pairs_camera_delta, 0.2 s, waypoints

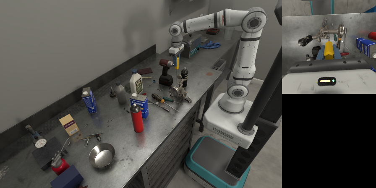R 240 -207 1048, 15 79 60, -63 55 -56, 25. Base. Camera 853, -10 -76 -64

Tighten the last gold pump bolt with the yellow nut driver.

position x=-2 y=+0 z=+0 rotation rx=-4.8 ry=-25.1 rz=-19.5 grip=-10 | base forward=+0 left=+0 turn_left=+0.0
